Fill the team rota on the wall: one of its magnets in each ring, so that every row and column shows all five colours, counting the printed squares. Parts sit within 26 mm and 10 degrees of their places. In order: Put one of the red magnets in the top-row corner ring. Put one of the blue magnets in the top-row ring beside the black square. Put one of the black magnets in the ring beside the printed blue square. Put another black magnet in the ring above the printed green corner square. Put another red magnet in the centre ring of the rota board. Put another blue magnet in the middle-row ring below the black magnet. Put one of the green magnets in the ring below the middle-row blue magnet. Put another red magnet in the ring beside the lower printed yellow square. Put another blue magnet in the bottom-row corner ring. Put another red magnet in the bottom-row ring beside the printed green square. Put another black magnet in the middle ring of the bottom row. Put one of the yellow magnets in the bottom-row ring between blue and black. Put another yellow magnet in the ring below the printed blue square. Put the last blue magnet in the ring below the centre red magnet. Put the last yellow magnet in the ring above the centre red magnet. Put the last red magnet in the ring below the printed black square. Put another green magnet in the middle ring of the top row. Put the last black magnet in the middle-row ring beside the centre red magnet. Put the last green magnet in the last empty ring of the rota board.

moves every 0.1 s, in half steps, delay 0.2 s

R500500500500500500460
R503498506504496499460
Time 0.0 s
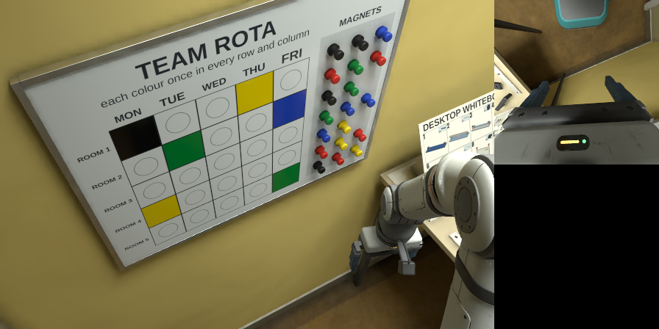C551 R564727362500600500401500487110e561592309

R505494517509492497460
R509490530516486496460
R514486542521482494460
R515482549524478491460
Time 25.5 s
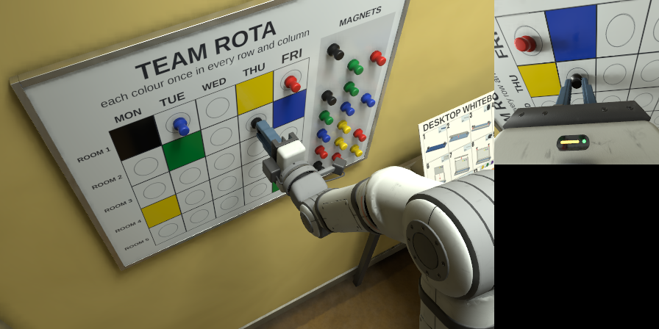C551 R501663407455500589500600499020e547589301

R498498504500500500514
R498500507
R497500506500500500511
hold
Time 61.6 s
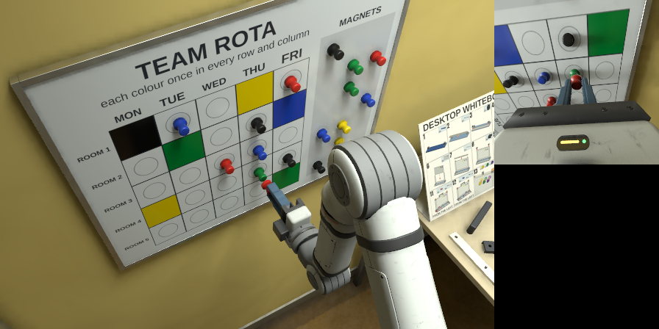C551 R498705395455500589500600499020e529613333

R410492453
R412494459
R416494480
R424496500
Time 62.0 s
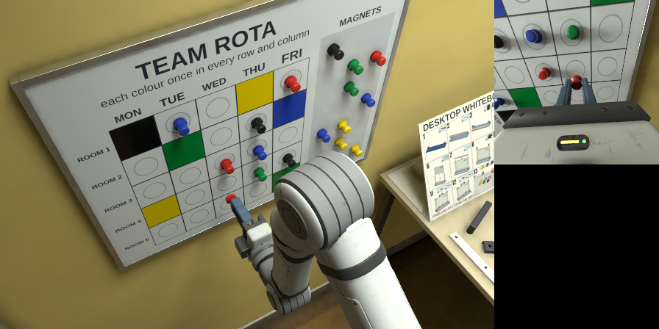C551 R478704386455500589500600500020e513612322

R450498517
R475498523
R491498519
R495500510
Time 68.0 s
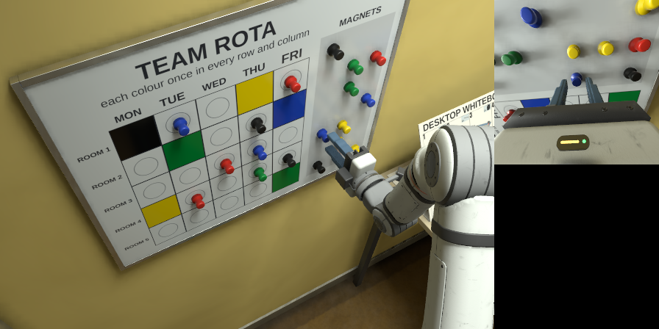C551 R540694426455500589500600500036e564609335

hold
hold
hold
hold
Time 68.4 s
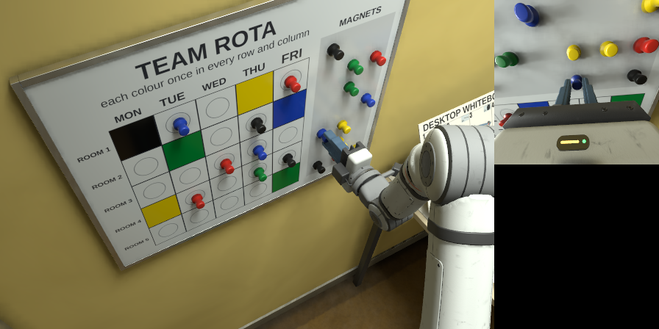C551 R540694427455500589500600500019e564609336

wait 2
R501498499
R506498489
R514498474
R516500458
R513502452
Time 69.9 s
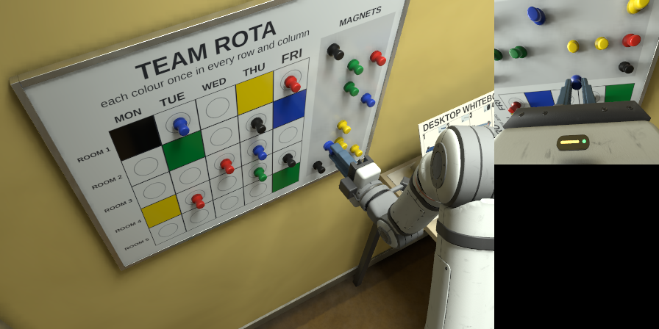C551 R540695416456500590500600500019e563607333

R411528454
R410528453500500500509
R410530453
R411530454
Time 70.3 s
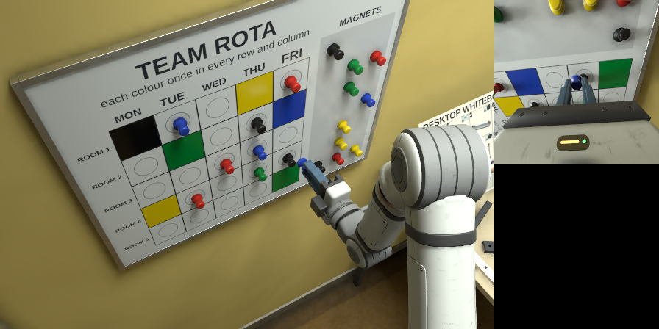C551 R521701407456500590500600500019e548610336

R411528454
R410528453
R408528454
R410528456
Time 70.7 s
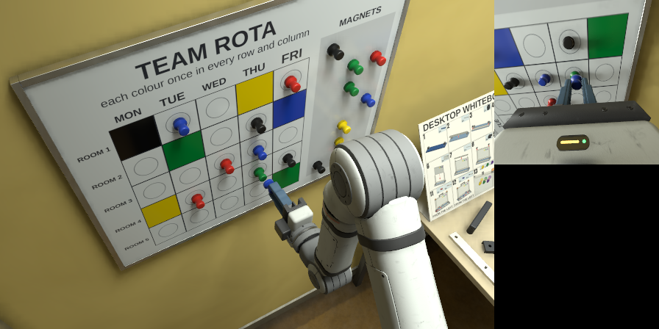C551 R502707397456500590500600500020e529615336

R411528454
R410528453
R408528454
R411530454
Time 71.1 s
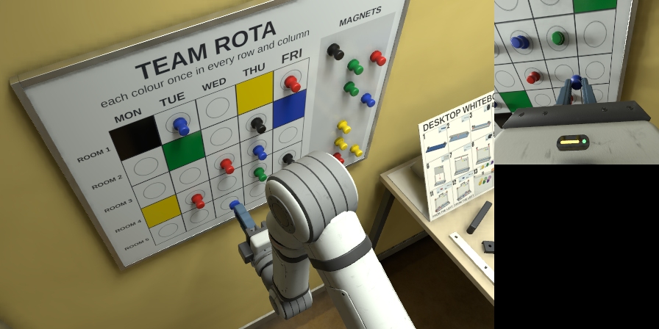C551 R479714386456500590500600500020e508621329

R412528456
R414526460501498499500
R417524479
R425518502500500500500
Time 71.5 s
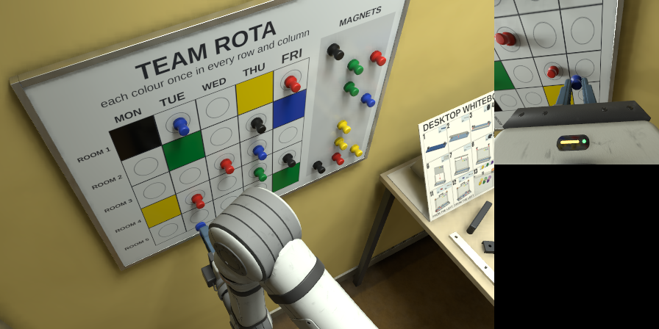C551 R462720377456500590500600500020e492628319

R450510517
R477504522
R492500518
R497500511
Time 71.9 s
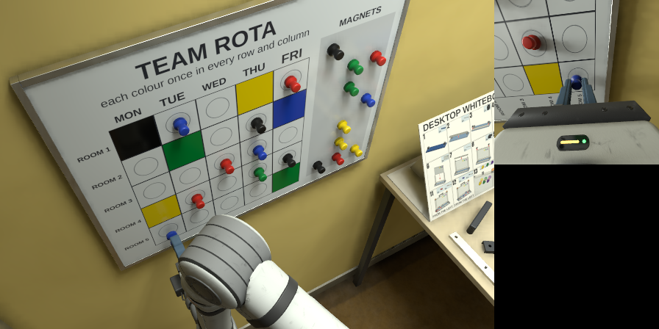C551 R448723378456500590500600500020e488632317

R497498506
R499498501500500500509
R499500501500500500497
hold
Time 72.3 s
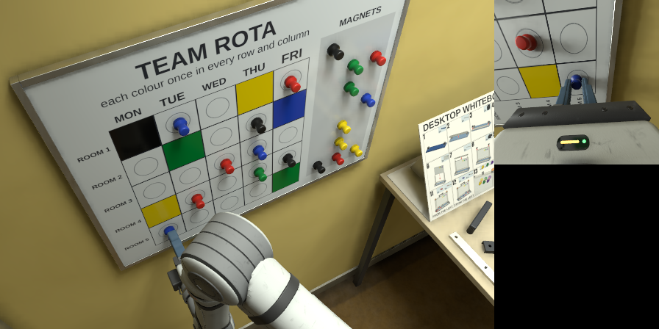C551 R447723380456500590500600500019e488632318

hold
R501500499500500500509
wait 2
R500500503500500500510
R498500504500500500514
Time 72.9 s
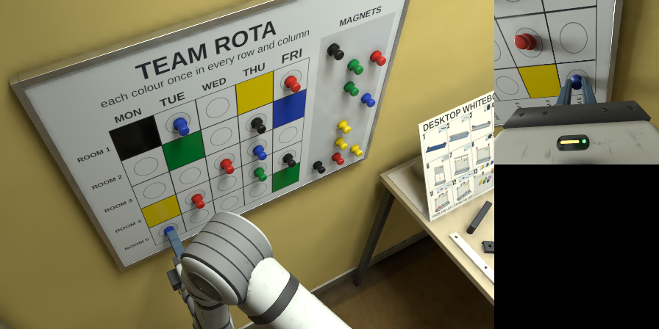C551 R447723380455500589500600500019e488632318

R497498506
R497498506500500500509
hold
R500500503
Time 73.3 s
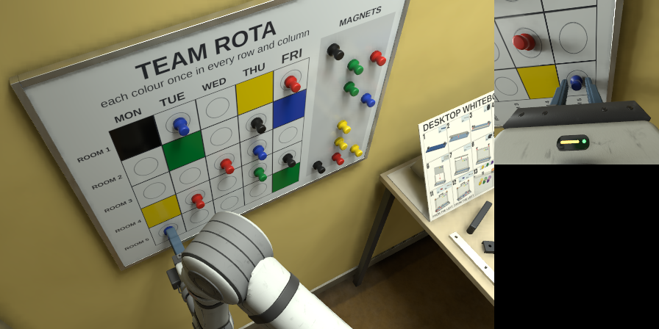C551 R447723381455500589500600500038e488632318

hold
hold
hold
R515500478
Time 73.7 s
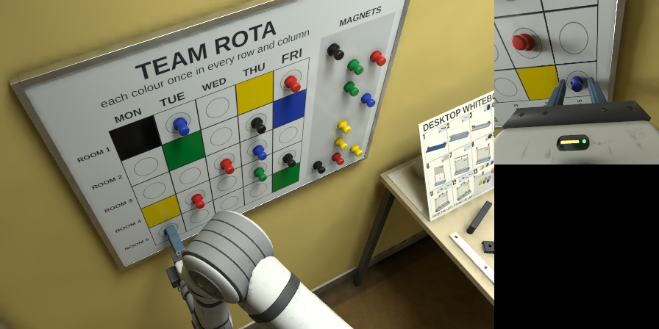C551 R447723382455500589500600500043e488632319

R533500462
R556498472
R575500498500500500492
R590502526
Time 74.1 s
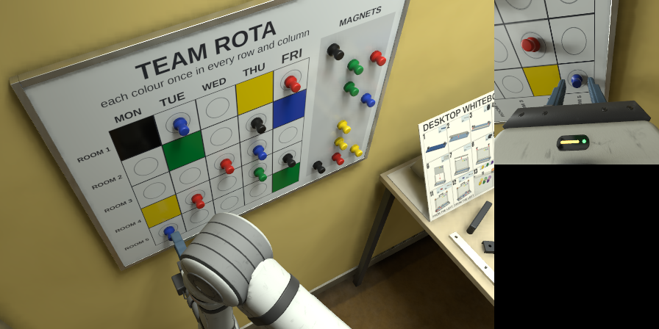C551 R456723376455500589500600500043e489631318

R595500543
R599500550
R599500550
R597500552
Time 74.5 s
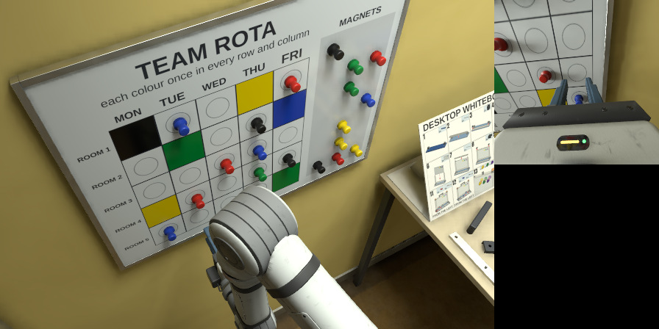C551 R477723386455500589500600500035e501630331

R597500552
R597500552
R597500549
R597500549
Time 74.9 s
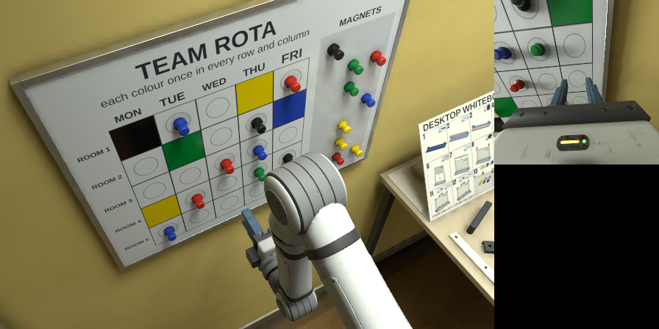C551 R495724395455500589500600500035e521631345

R597500552
R597500552
R596502550
R596500550
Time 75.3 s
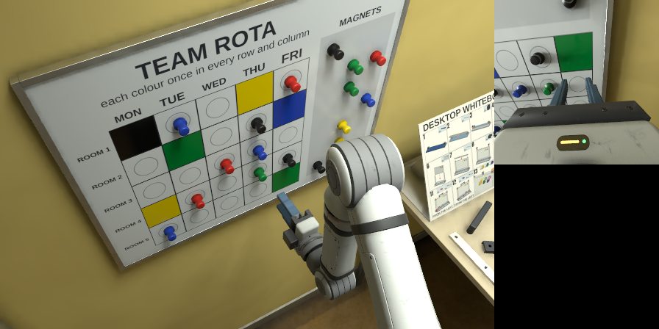C551 R517724407455500589500600500035e544631353

R597500552
R597500552
R596500550499500501500
R588500544
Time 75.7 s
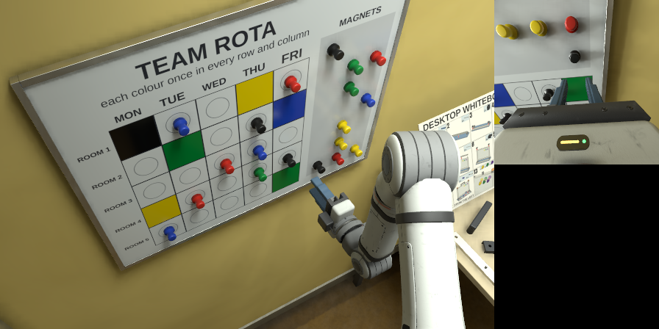C551 R538724418455500589500600500035e564632354

R574500538
R546500531
R520500525
R507500513
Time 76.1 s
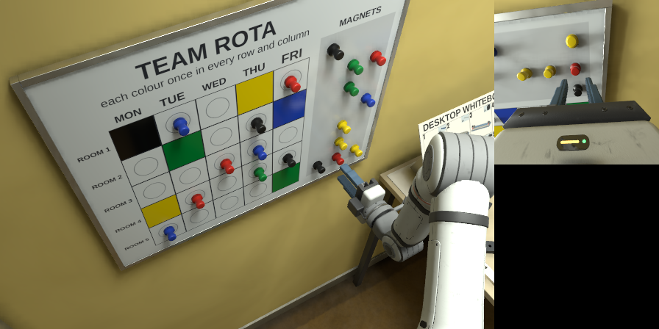C551 R554724426455500589500600500035e577633354

hold
hold
hold
hold
hold
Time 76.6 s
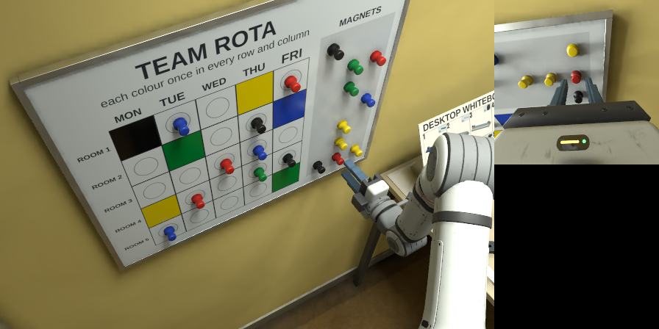C551 R555724428455500589500600499035e577634354

R490498515
R482496530
R483498526
R491500514500500500466
R497500506
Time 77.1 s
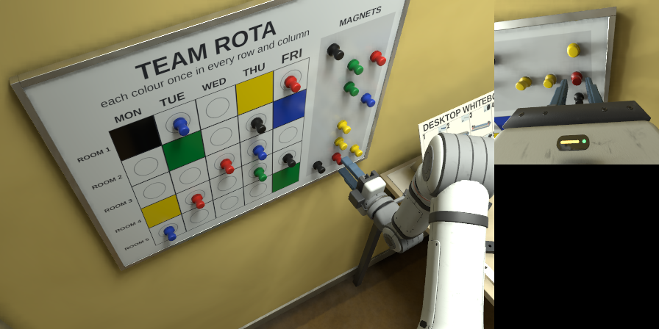C551 R552724433455500589500600500035e574634355

hold
hold
hold
hold
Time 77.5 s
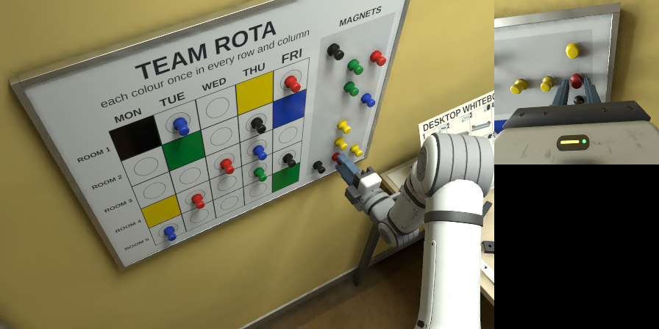C551 R552724433455500589500600500020e574634355

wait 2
R501498499
R508498488
R514498474
R514498457
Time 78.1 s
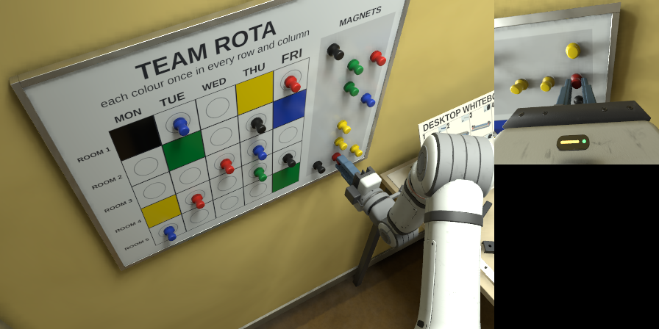C551 R552724433455500589500600499019e574634355

R512500451
R507500466
hold
hold
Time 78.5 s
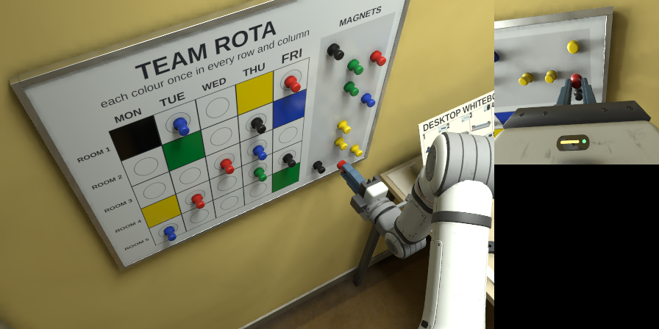C551 R555724424455500589500600499019e578632353

hold
R479498489500500500509
R455498479
R432498468
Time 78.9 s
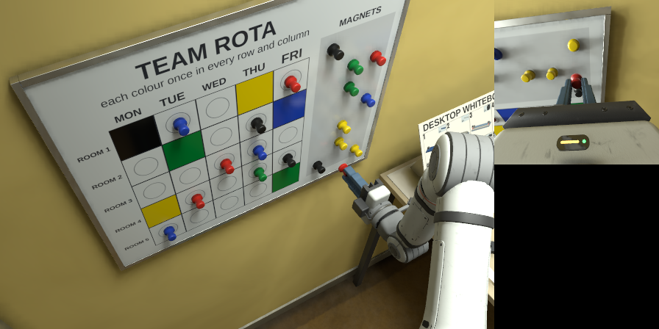C551 R555724424455500589500600500019e576632353

R419500460
R414500457
R412500456500500500509
R412498456
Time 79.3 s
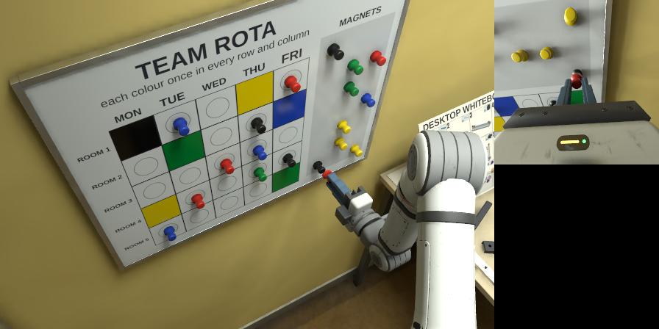C551 R537723415455501589500600499019e563631354

R412498456
R414498457
R416498463
R419498480
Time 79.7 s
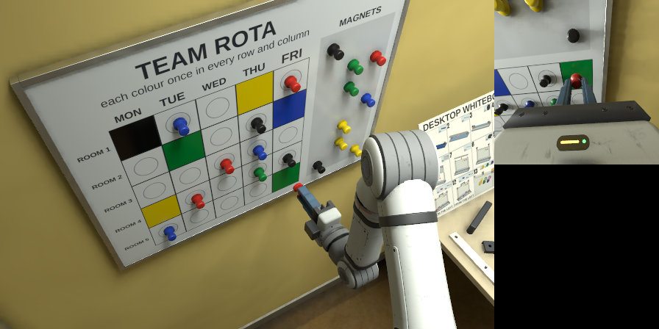C551 R517723406455501589500600499020e544630352

R424500500
R447500516
R474500522
R492500518
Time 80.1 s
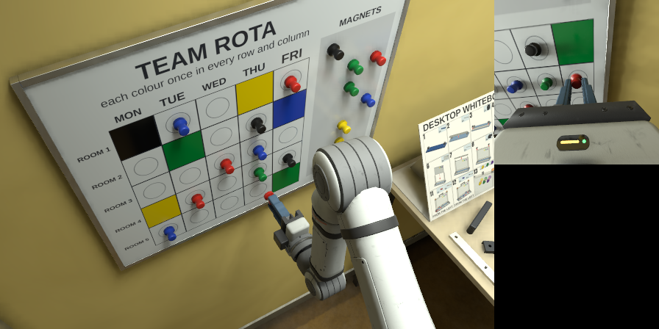C551 R503723404455500589500600499020e530630349

R497500511
R498500504
hold
hold
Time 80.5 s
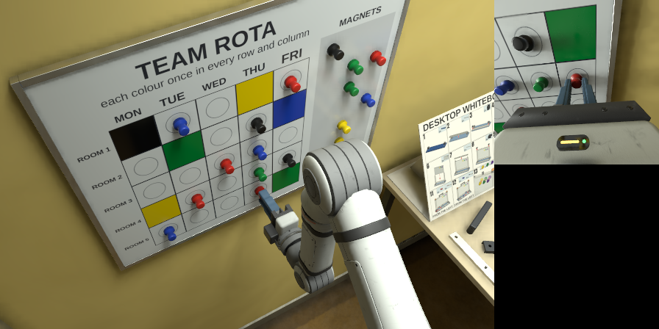C551 R501723407455500589500600499020e529630349

R498500504501500499510
R497500506501500499514
R496500507500500500500
R498500504500500500513
R500498503
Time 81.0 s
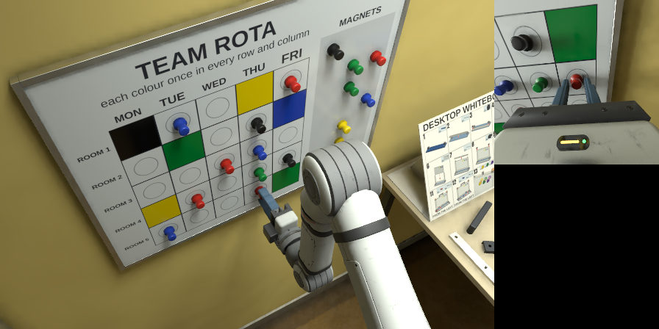C551 R500723408455500589500600500034e529631349

R500500503
R499500501
hold
hold
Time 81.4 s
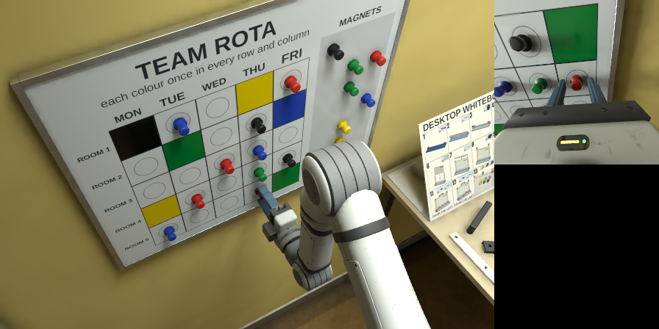C551 R500723409455500589500600500042e529631349

hold
R516498479
R534498463
R556498472
R574500497499500501493
